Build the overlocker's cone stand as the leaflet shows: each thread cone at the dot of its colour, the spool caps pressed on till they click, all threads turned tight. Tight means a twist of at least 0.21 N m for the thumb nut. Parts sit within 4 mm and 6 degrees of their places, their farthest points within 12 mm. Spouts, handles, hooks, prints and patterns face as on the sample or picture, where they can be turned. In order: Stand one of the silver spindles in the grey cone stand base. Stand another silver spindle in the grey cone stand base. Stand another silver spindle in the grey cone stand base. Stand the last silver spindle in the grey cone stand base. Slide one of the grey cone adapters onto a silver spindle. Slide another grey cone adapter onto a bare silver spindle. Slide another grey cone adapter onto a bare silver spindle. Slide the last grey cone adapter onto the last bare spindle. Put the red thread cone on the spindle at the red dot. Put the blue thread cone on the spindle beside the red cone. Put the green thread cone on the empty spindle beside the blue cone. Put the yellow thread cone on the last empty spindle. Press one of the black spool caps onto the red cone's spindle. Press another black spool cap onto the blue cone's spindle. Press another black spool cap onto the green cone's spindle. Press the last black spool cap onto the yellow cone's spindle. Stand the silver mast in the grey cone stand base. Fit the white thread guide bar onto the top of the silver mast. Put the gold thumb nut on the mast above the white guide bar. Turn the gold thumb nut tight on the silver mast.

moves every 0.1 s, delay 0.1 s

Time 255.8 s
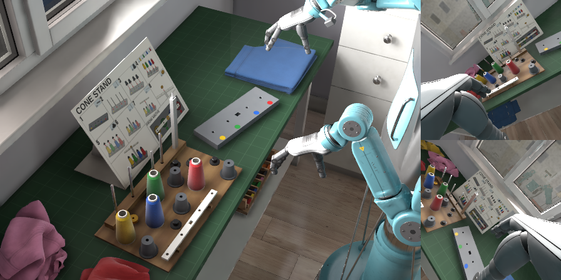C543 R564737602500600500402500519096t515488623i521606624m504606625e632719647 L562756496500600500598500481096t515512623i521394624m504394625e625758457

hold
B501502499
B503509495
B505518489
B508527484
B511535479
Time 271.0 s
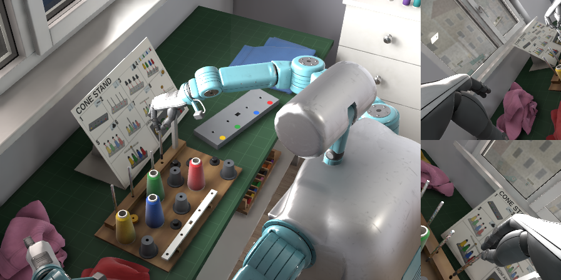C543 R470778561481598503404481519000t515541624i524554626m506554625e574738570 L418759424481593531553536423096t515512623i521394624m504394625e487768366

R527477509500506500500
R539479513500510500500
R546483518500512500500
R548488521500512500500
R548493525500512500500e546492510
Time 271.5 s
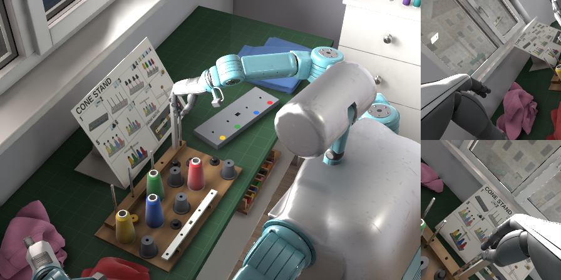C543 R487768568481598506407480532000t515541624i524554626m506554625e587735576 L418759424481593531553537423096t515512623i521394624m504394625e487768366

R548497528499512499500
R547499531499513499500
R545501532500513500500
R543503535500513500500
R541505537500512499500
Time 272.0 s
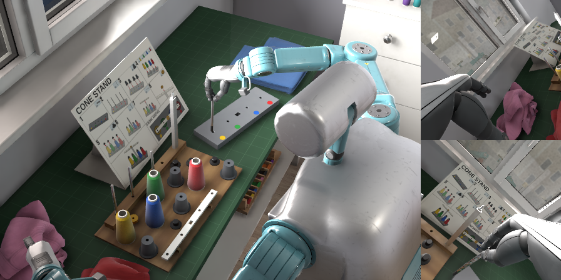C543 R511767583483598510417480552000t515541624i524554626m506554625e610733579 L418759424481593531553537423096t515512623i521394624m504394625e487768366

R538506540500512499500
R535508541500512499500
R533509543500513500500
R531511544500513500500
R528512546500513500500
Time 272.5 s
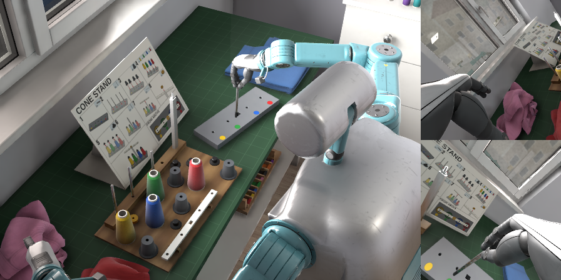C543 R530771604486598513430481569000t515541624i524554626m506554625e626732576 L418759424481593531553537423096t515512623i521394624m504394625e487768366

R525513547500512500500e507496498
R522513547501512500500e503499499
R520512546501512500500e499502500
R516512542500511499500e495504501
R513510539500509500500
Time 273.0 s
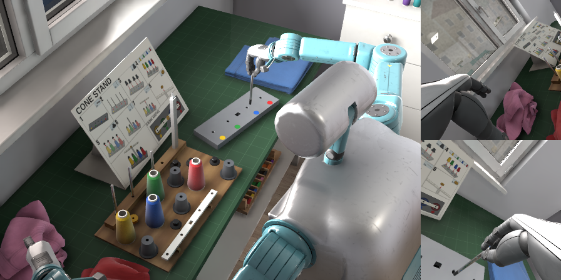C543 R542778628489598516447481583000t515541624i524554626m506554625e630732575 L418758424481593531553536423096t515512623i521394624m504394625e487768366

R510508532501505500500
R509506525501503500500
R508504517
R506502511
R503501506
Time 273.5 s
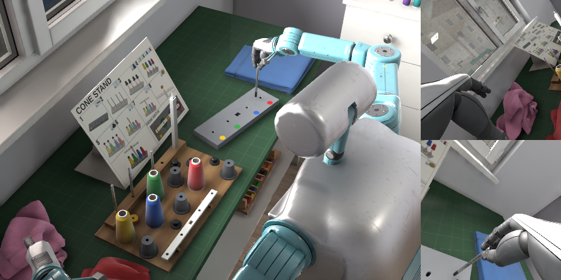C543 R548781642491598516453481586000t515541624i524554626m506554625e627733576 L418759424481593531553536423096t515512623i521394624m504394625e487768366

R501500503
hold
hold
R505501499
R509502499
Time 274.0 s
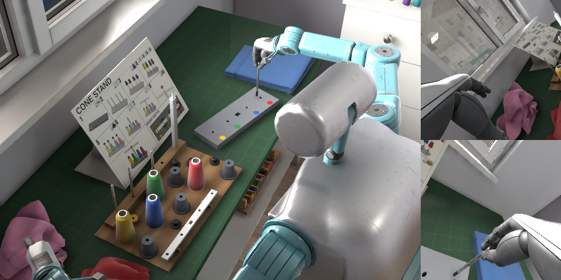C543 R548782643491598517453481586000t515541624i524554626m506554625e627733576 L418759424481593531553536423096t515512623i521394624m504394625e487768366

R511502500
R510503500m500498499
R506505500t500503499i499498499m500499499
R503507500t500499500i500501500m500501500
R500507501t500496500i500502500m500502500
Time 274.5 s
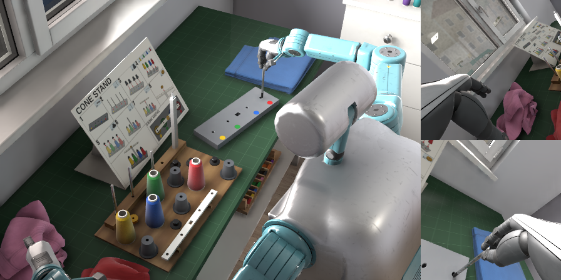C543 R552783643490598517453481586000t515541624i524554626m506554625e630733575 L418759424481593531553536423096t515512623i521394624m504394625e487768366

R500508501t500496500i500502500m500502500
R499512501t500496500m500502500
R498516502t500498500
R498522502
R499527501
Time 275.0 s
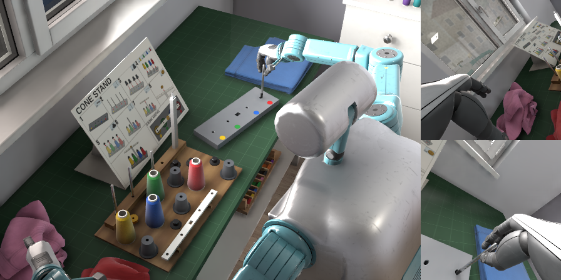C543 R552789644491598517453481586005t515536625i524556626m506557625e629735575 L418759424481593531553536423096t515512623i521394624m504394625e487768366

R500530500t500501500
R500529500
R500523500
R500516500
Rm500499500
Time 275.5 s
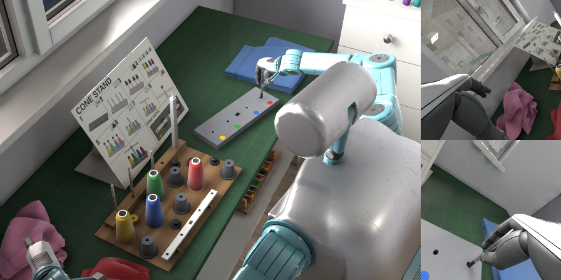C543 R552802644490598517453480586005t515537625i524556626m506557625e626739576 L418759424481593531553536423096t515512623i521394624m504394625e487768366

R501508499
R501508500
hold
hold
R501506499
R501504499i500500499m500499499
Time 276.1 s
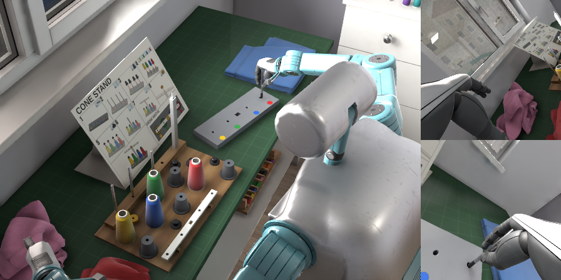C543 R552802644490598518453480586004t515537625i524556626m506557626e626740576 L418759424481593531553537423096t515512623i521394624m504394625e487768366

R501502500
R500500500t500503500i500497500
Rt500505500m500499500
Rt500505500i500496500m501500500
Rt500502500i500499500m500499500
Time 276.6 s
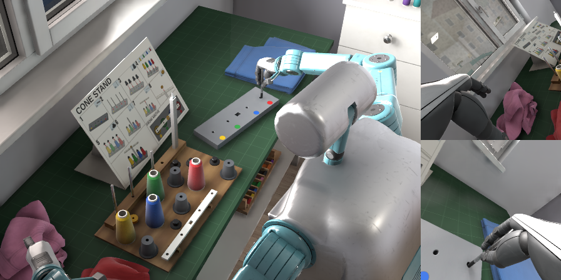C543 R552802644490598517453480586001t515540625i524554626m506557625e626739576 L418759424481593531553536423096t515512623i521394624m504394625e487768366

Rt501504498i499499499m500497499
hold
Rt501505498i499498499m500496498
Ri500498500m500496499
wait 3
R501496500
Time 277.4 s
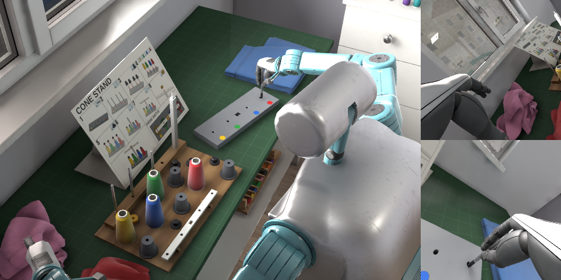C543 R552802644491598517453481586000t515541624i524553625m507557626e626739576 L418759424481593531553536423096t515512623i521394624m504394625e487768366

R501491500
R504491501
R507496500
R506499500
hold
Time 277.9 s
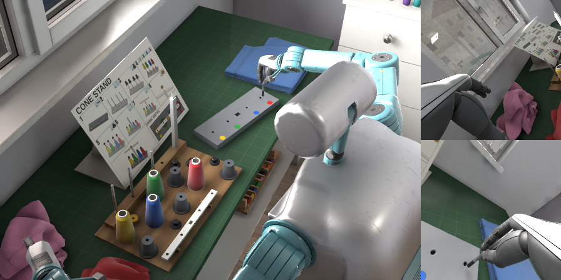C543 R553799644491598517453481586000t515541624i524553625m507556626e628738575 L418759424481593531553536423096t515512623i521394624m504394625e487768366

hold
R495503502
R491506503t499503499i500499499e489501503
R491508501t500501500i500499500m500499500
R497507501t500499500i500501500m500501500
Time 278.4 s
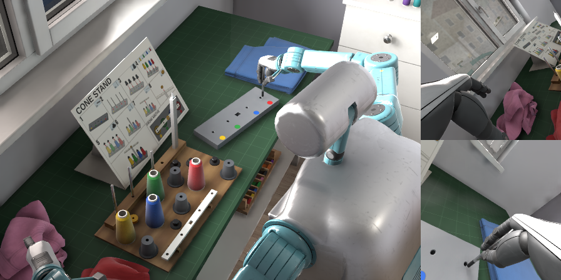C543 R552801644491598517453481586000t515541624i524553625m507556626e626738576 L418759424481593531553536423096t515512623i521394624m504394625e487768366

R501508498t500499500i500502500m500502500
R502507498t500498500i500503500m500502500
R502507498i500502500
hold
hold
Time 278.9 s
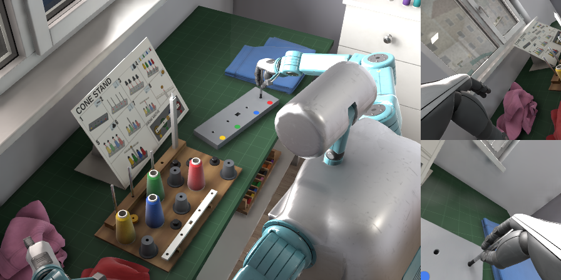C543 R552803644490598517453480586004t515538625i524555625m507559626e626739576 L418759424481593531553537423096t515512623i521394624m504394625e487768366

hold
R501511499
R502518498t500498499i500502500m500502499
R503523497t500492500i500510500m500507499
R503524498i500511500m500507499
R503518498i499510500m500504500
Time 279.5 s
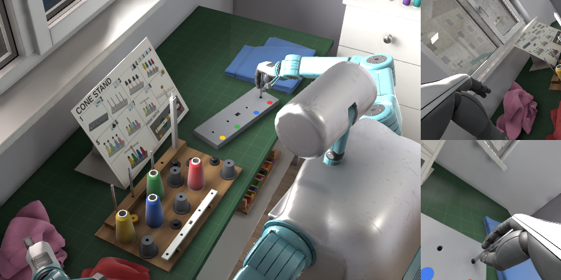C543 R552807644490598518453480586009t515536624i524558625m507561625e625741576 L418759424481593531553537423096t515512623i521394624m504394625e487768366

R503518498
Rm500499500
hold
Ri500499500
R503519499i500498500
R503521499i500497500
R504522498i500497500
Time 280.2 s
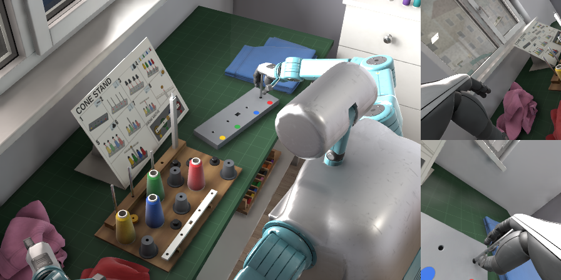C543 R552807644489598519453478586021t515530625i523567625m507565625e625741576 L418759424481593532553537423096t515512623i521394624m504394625e487768366

hold
R504522498i500498500
hold
Ri501499500
R503520499
R503512499
R503499499
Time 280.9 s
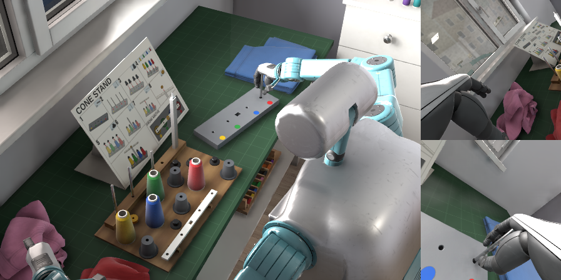C543 R552807644489598519453478586019t515530625i524563625m507565625e625741576 L418759423481593532553537423096t515512623i521394624m504394625e487768366

R503479499
R501458499m500499500
R501445499
R500448499
R498460497
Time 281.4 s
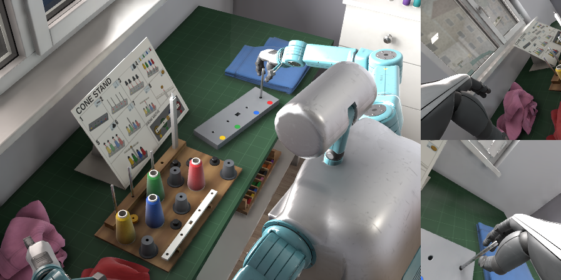C543 R553790643490598517453480586019t515530625i524563625m507564625e629736575 L418758424481593531553537423096t515512623i521394624m504394625e487768366

R495472490500499500500
R488482476500496500500
R480488464500493500500
R474492456500490500500
R472494453499488500500e498496501
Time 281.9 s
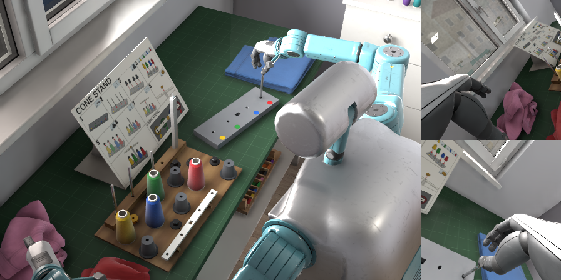C543 R547778632489598517447480583019t515530625i524563625m507564625e632732575 L418758424481593531553536423096t515512623i521394624m504394625e487768366

R470495452499487500500
R469496453500487500500
R467498454500487500500
R466499455499487500500
R466499455499487500500
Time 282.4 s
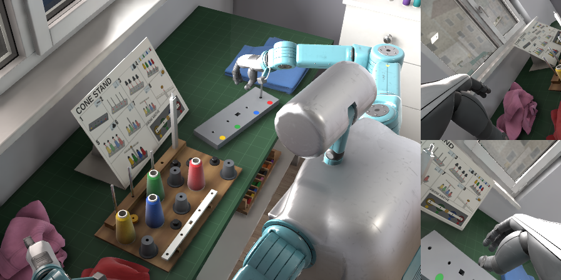C543 R530776608486598514430480569019t515530625i524563625m507564625e629732576 L418758424481593531553536423096t515512623i521394624m504394625e487768366

R465499456500487500500
R464500457500487500500e471503505
R463501458500487500500e468502504
R462501459500487500500
R461501459500487500500
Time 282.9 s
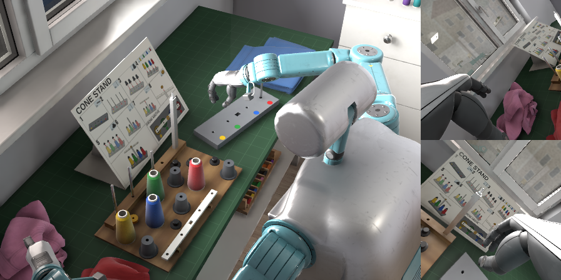C543 R512775585483598510416481550019t515530625i524563625m507564625e615734578 L418758424481593531553536423096t515512623i521394624m504394625e487768366

R460502460499487500500
R460503461500487500500
R459503462500487501500e459503495
R458504463500487501500
R457504464500487500500
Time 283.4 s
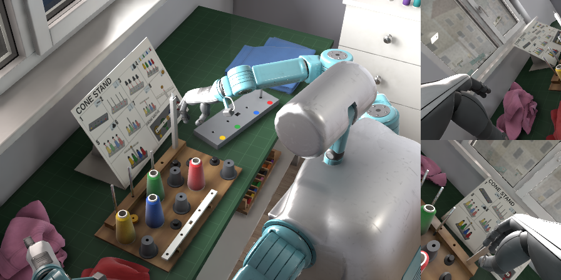C543 R491777564482598506407481530019t515530625i524563625m507564625e594738577 L418759424481593531553536423096t515512623i521394624m504394625e487768366

R456504464500487500500
R457504466500489500500
R459505468500491501500e460501481
R468504475500495501500
R478501482
